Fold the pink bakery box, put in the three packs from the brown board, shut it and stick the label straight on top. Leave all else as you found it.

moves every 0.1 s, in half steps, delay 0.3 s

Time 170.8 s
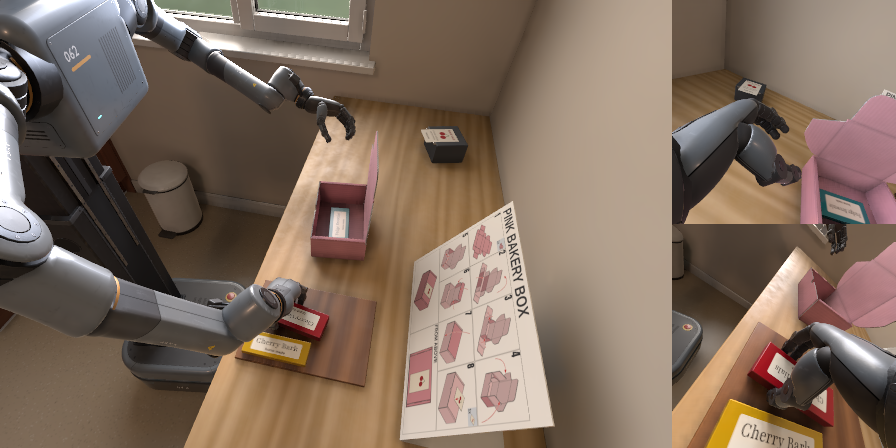C547 R475683349500600500534500594053t517513623i527583625m506583624r484582621e417569302 L509646471533557425408500460055t516489624i527417625m506417625r484417621e389609533

R499500496
R499472496
R500440498
R503410505500504500500
R504400509500508500500
R512418519500518500500
R523448527500530502500
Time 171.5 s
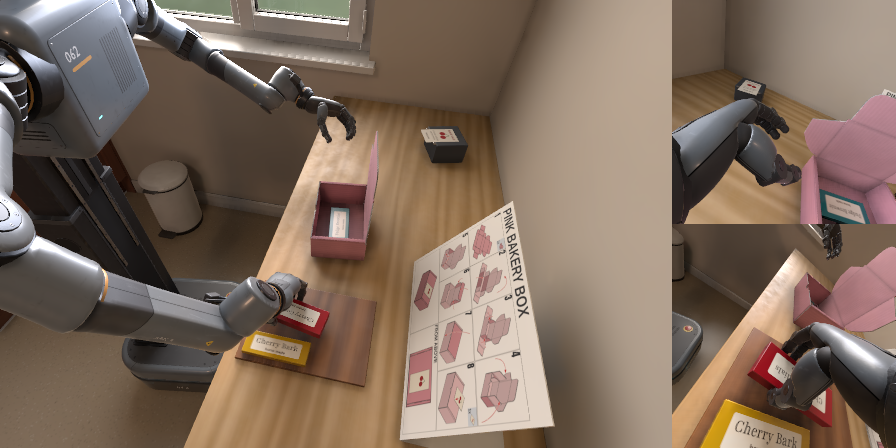C547 R475672348500600500535500594053t517512623i527582625m506582624r484582621e415560300 L509646470533557425408500460055t516489624i527417625m506417625r484417621e389609533

R528476532500536502500
R530492533500536500500
R528498534500538500500
R525496536500538498500
R526496534500536498500
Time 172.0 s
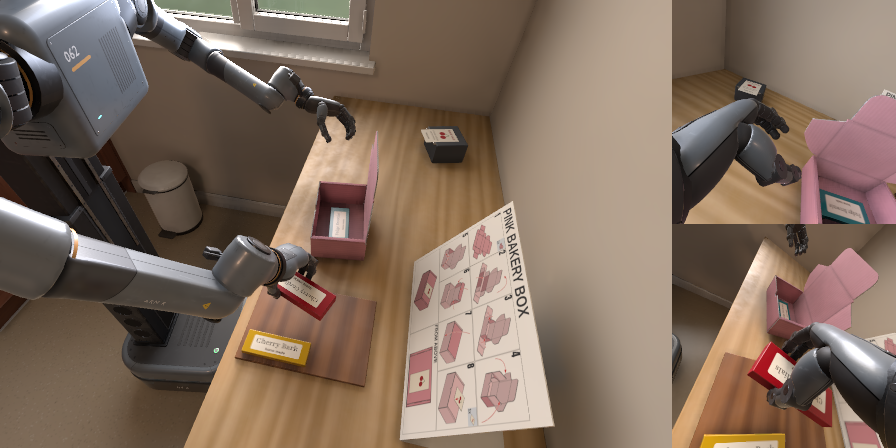C547 R481660355499600500559501581053t517512623i527582625m506582624r484582621e414551301 L509646471533557425408500460055t516489624i527417625m506417625r484417621e389609533

R526496534500536498500t500515499m500496500
R528498534500538500500
R528498534500538500500
R528496534500536498500
R527496536498536498500
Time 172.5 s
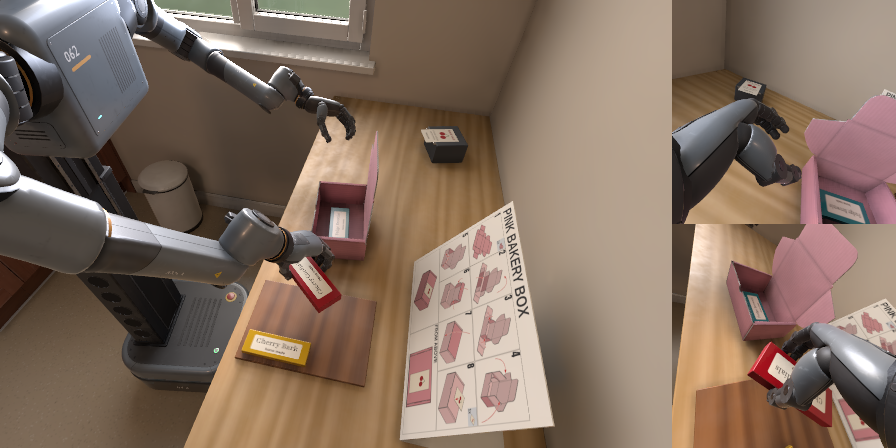C547 R488659365499600500584501555053t516512624i527582625m506582625r484582621e421551305 L509646471533557425408500460055t516489624i527417625m506417625r484417621e389609533

R525498536498536500500e533514525
R526498542500536500500e533518525
R526498561500536500500
R526498581498536498500
R523498597498530498500
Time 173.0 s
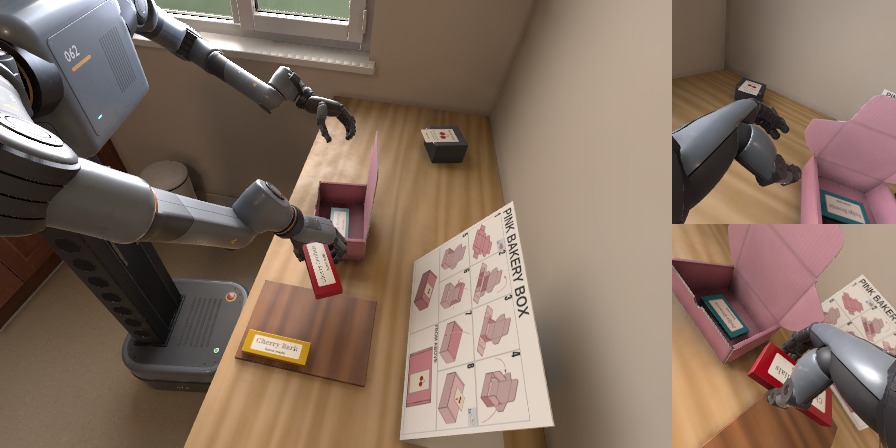C547 R496659375499600501597501523053t516512624i527582625m506582625r484582621e430554312 L509646471533557425408500460055t516489624i527417625m506417625r484417621e389609533

R521498606498524500500e560516586
R520500610500518500500e556514595
R522500609500514498500
R527502606500508498500
R530506598e530526592
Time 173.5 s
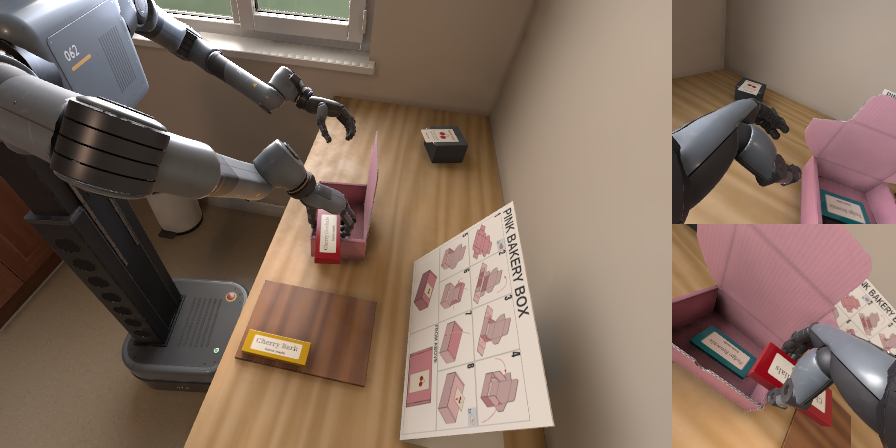C547 R502659400499600500600501496053t516512624i527582625m506582625r484582621e446559333 L509646471533557425408500460055t516489624i527417625m506417625r484417621e389609533

R529504586
R523500566
R511500535
hold
hold
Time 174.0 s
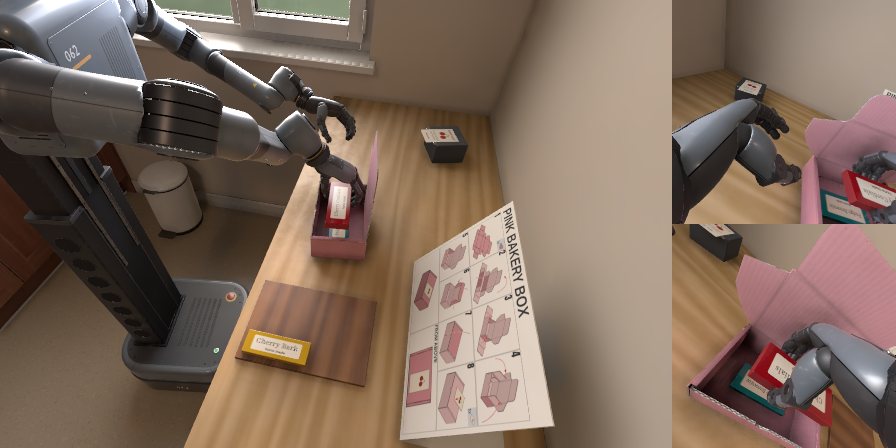C547 R510660425499600500600501493053t516512624i527582625m506582625r484582621e453565354 L509646471533557425408500460055t516489624i527417625m506417625r484417621e389609533

R498498498500500500500
hold
hold
R500520500
R500546498
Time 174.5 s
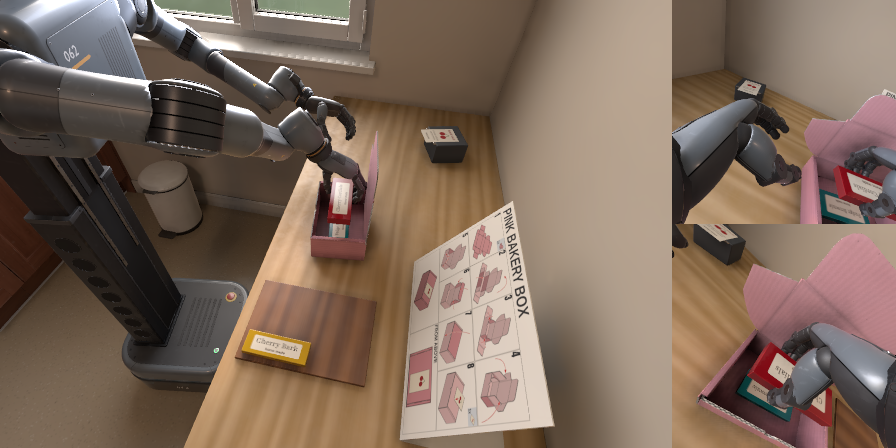C547 R510660426499600500600501492053t516512624i527582625m506582625r484582621e453566356 L509646470533557425408500460055t516489624i527417625m506417625r484417621e389609533

R498566500e498542520
R500570500e495542522
R498560500
R498540500
R498528500
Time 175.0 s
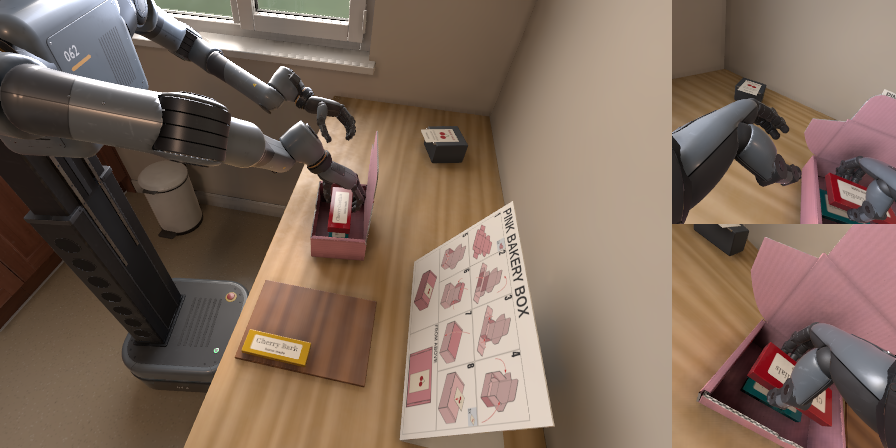C547 R510673426499600500600501493053t516512624i527582625m506582625r484582621e452574359 L509646470533557425408500460055t516489624i527417625m506417625r484417621e389609533

R498520500
R500510500
hold
hold
hold
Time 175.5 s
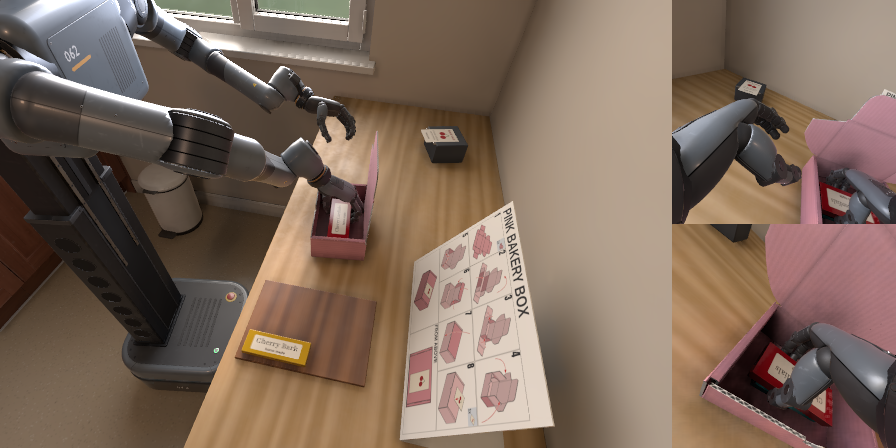C547 R510681426499600500600501493053t516512624i527582625m506582625r484582621e451580361 L509646471533557425408500460055t516489624i527417625m506417625r484417621e389609533

R500500500
R500504500
R500506500
R500498500
hold
R500500500
hold
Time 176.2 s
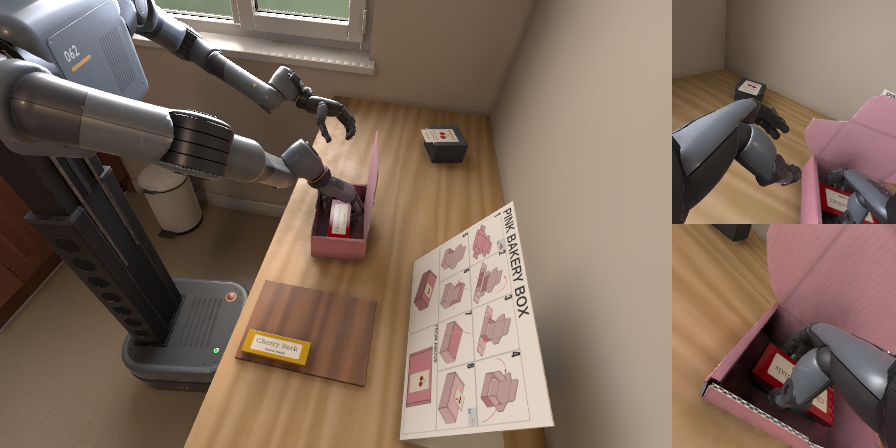C547 R510681427499600500600501493053t516512624i527582625m506582625r484582621e451581361 L509646471533557425408500460055t516489624i527417625m506417625r484417621e389609533

hold
hold
Rt501513499i500493500m500497500r500497499
Rt501505500i500497500m500499500r500499500
Rt500499500i500501500m500501500r500501500
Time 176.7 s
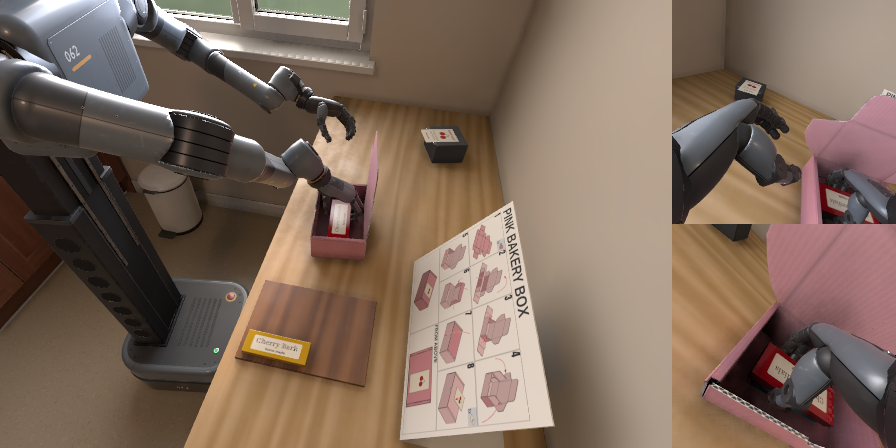C547 R510681427499600500600501493054t516512624i527582625m506582625r484582621e451581361 L509646471533557425408500460055t516489624i527417625m506417625r484417621e389609533

Rt500499500i500501500
Rt500499500i500502500m500502500r500502500
Rt500498500i500502500m500503500r500503500
Rt500495500i500504500m500505500r500505500
Rt500494500i500505500m500505500r500505500
Rt500496500m500503500
hold
Rr500501500
Rt501500500
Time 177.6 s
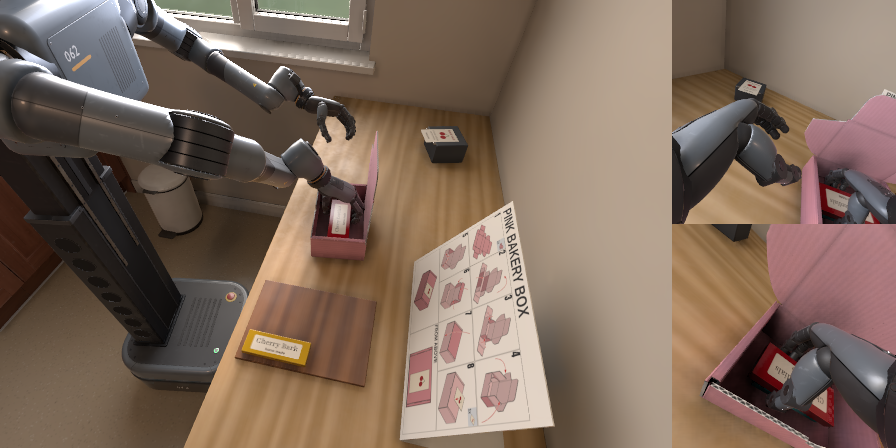C547 R510681427499600500600501493067t516505624i527588625m506589625r484588621e451581361 L509646471533557425408500460055t516489624i527417625m506417625r484417621e389609533

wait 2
R500468498t500498500i500502500m500502500r500502500
R498434498
R498412491e509436469
R493408482e505428464
R482434447e496440440
R469468414e485458417
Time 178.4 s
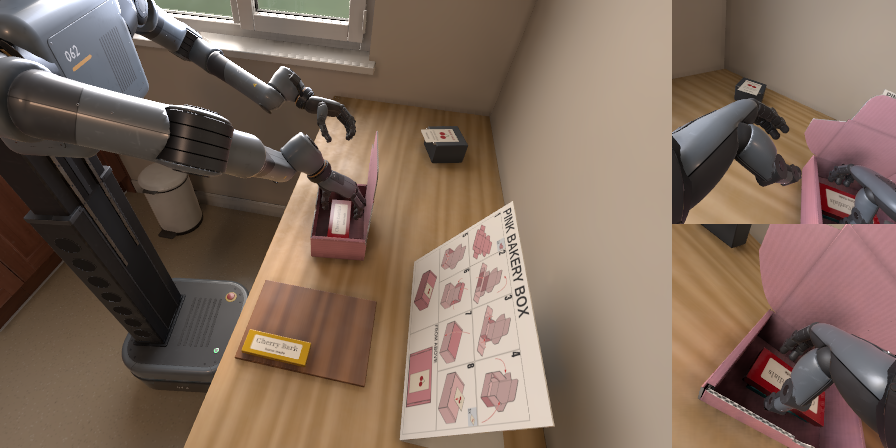C547 R510672426499600500600501493071t517503624i528591625m506591625r483591621e452572357 L509646471533557425408500460055t516489624i527417625m506417625r484417621e389609533

R465486395500496500500e473468404 Le498498500
R468492391500490500500e465470405
R474498392500480502500e455474403
R479498395500468502500e447476409
R480500400500464502500e443476419
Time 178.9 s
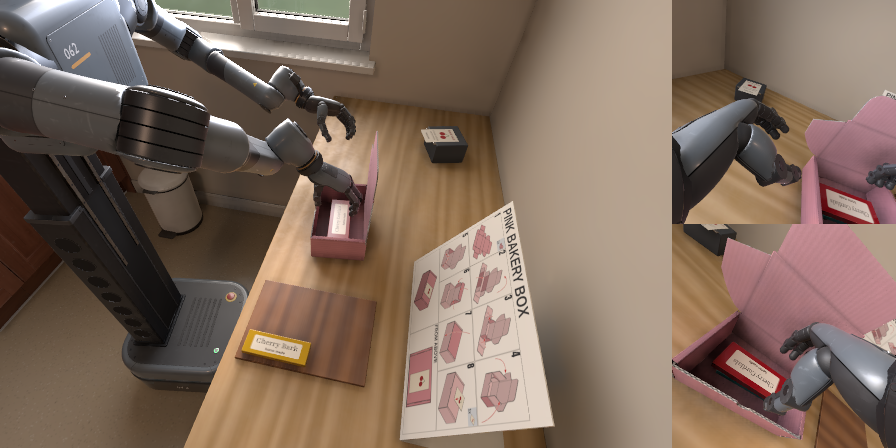C547 R503659407500600500600500495072t517503624i528591625m506591625r483591621e447560335 L509646471533557425408500460055t516489624i527417625m506417625r484417621e389609533

R479502404500462502500
R480504412500462500500
R476506419500462500500
R472506429500462502500
R472506437500462502500
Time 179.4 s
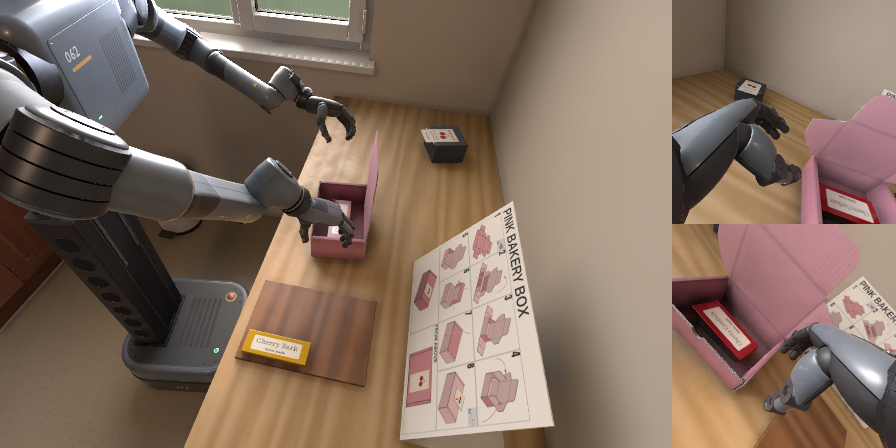C547 R498659380500600500597500525072t517503624i528591625m506591625r483591621e431555313 L509646471533557425408500460055t516489624i527417625m506417625r484417621e389609534

R473506441500464500500
R472508439500464500500
R470508439500462500500
R472508439500462502500
R472508441500464502500
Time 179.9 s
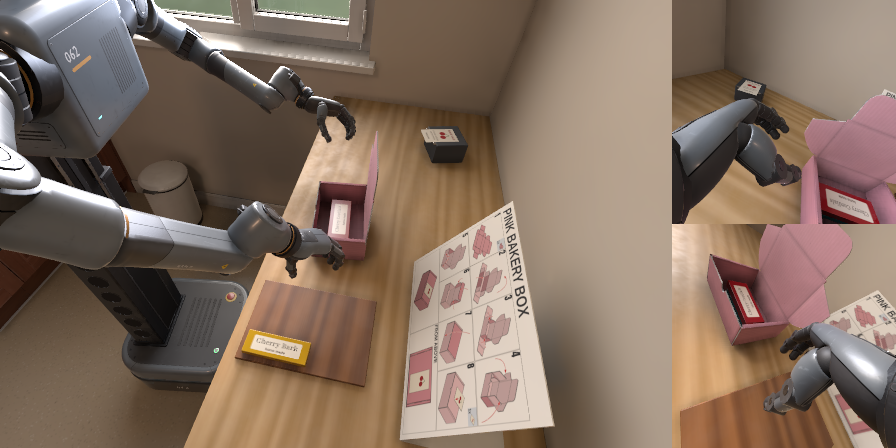C547 R490660362500600500582500558072t517503624i528591625m506591625r483591621e419553303 L509646471533557425408500460055t516489624i527417625m506417625r484417621e389609534

R472506441500464500500
R472508441500462500500
R472508441500462502500e486512491
R472506441500462502500e486514491
R472506441500464502500e489510494
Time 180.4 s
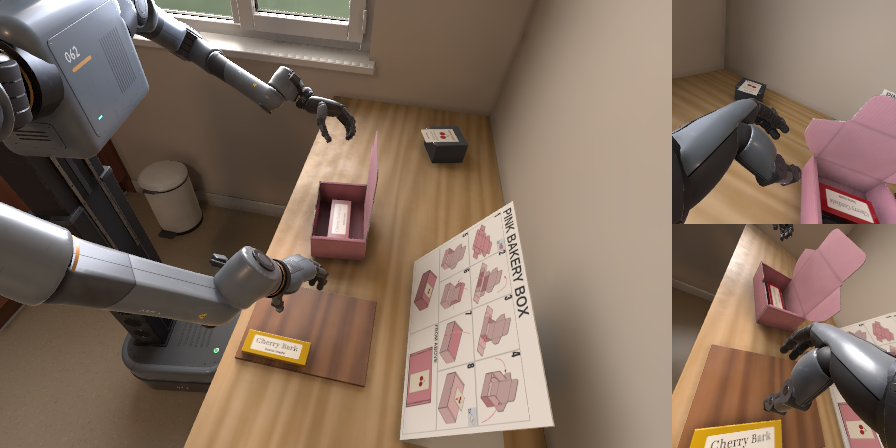C547 R482662345501600500556500583072t517503624i528591625m506591625r483591621e412553300 L509646471533557425408500460055t516489624i527417625m506417625r484417621e389609534

R478506450500470502500
R483504464500478502500
R492502482500488500500
R497502493500496500500
hold
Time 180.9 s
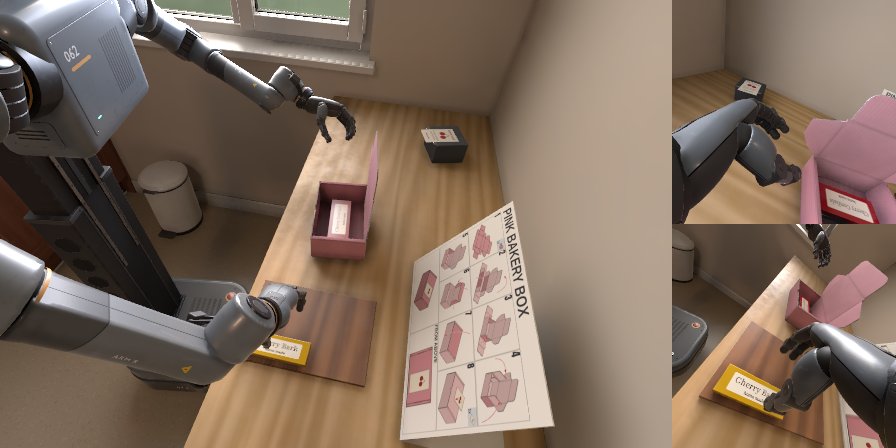C547 R475664330500600500526500596072t517503624i528591625m506591625r483591621e409556298 L509646470533557425408500460055t516489624i527417625m506417625r484417621e389609533

hold
R494528501500498500500t500501500i500499500m500499500r500499500
R490556500500496500500t500503500i500498500
R492574498t500501500i500499500
R496576499500498500500t500503500i500498500m500499500
